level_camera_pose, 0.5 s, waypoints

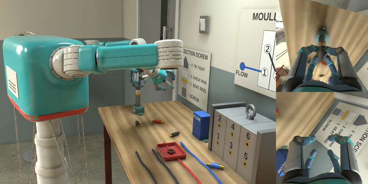R 146 318 1289, 59 58 57, 65 -76 10, 48, tips 0 -31 123, 30 0 123, 0 31 123, -31 0 123. L 0 364 1447, 0 100 0, 30 0 96, 24, tips 0 18 124, 19 0 124, 0 -20 124, -19 0 124. Base. Camera 520, 0 27 96, 100 0 0
R537580572559558557565424510048t500500500i500500500m500500500r500500500 L500591612500600500530500596024t500500500i500500500m500500500r500500500 B500500500

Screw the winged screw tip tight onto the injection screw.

Rr501500500 L500591612500600500522500597001t500482488i475500484m500525484r524500485
